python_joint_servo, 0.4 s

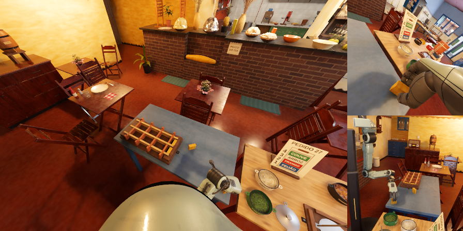R joints 53 -12 121 -25 -82 42, 253 -354 61, 0 0 -100, -14 -99 0, 32, tips 19 31 148, 30 82 150, 8 82 150, -14 48 80. Torso joints 745. Base. Head -7 46. Camera 110 -10 887, 69 -8 -72, -12 -99 0
arm.servo_j([0.930, -0.211, 2.118, -0.444, -1.429, 0.737])
arm.gripper.move(0.032)
arm.move_thumb(0.019, 0.031, 0.148)
arm.move_index(0.030, 0.082, 0.150)
arm.move_middle(0.008, 0.082, 0.150)
arm.move_ring(-0.014, 0.048, 0.080)
torso.move(0.745)
base.move(0.000, 0.000, 0.000)
head.move(-0.122, 0.803)

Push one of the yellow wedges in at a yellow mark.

arm.servo_j([0.930, -0.212, 2.118, -0.444, -1.428, 0.738])
arm.gripper.move(0.021)
arm.move_thumb(0.019, 0.036, 0.148)
arm.move_index(0.030, 0.075, 0.150)
arm.move_middle(0.008, 0.075, 0.150)
